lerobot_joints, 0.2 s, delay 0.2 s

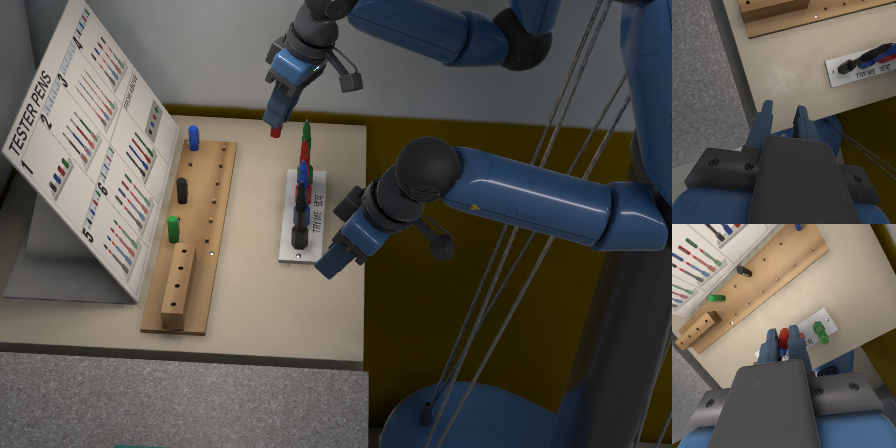R joints -19 -3 120 -7 -99 43, 451 -120 1026, 32 -3 -95, -42 -90 -12, 15. L joints -1 -29 133 12 -76 -24, 354 164 1004, 45 -22 -87, -43 -90 0, 30. Torso joints 828. Base. Camera 358 1171 1943, 0 -75 -66, -100 -4 5
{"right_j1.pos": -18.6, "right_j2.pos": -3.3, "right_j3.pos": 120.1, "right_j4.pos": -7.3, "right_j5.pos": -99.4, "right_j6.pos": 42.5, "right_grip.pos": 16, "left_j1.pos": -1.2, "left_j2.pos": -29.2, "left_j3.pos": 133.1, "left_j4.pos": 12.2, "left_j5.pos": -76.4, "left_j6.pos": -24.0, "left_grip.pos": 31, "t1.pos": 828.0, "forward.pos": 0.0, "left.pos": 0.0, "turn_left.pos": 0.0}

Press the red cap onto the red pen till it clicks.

{"right_j1.pos": -25.4, "right_j2.pos": -3.8, "right_j3.pos": 123.3, "right_j4.pos": -12.2, "right_j5.pos": -109.4, "right_j6.pos": 47.2, "right_grip.pos": 0, "left_j1.pos": -1.3, "left_j2.pos": -29.1, "left_j3.pos": 133.1, "left_j4.pos": 12.2, "left_j5.pos": -76.4, "left_j6.pos": -24.0, "left_grip.pos": 31, "t1.pos": 828.0, "forward.pos": 0.0, "left.pos": 0.0, "turn_left.pos": 0.0}
